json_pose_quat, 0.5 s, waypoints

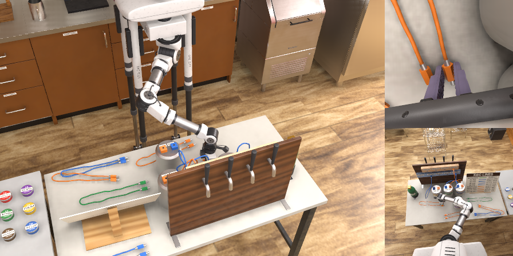R 728 37 754, 0 -6 -100, 99 -15 1, 17. Base. Camera 2010 -556 2450, -66 26 -71, 36 93 1
{"arm": {"position": [0.728, 0.037, 0.754], "rotation": [0.021, 0.758, 0.651, -0.019], "gripper": 0.017}, "base": [0.000, 0.000, 0.000]}

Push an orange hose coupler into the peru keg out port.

{"arm": {"position": [0.729, 0.037, 0.754], "gripper": 0.040}}
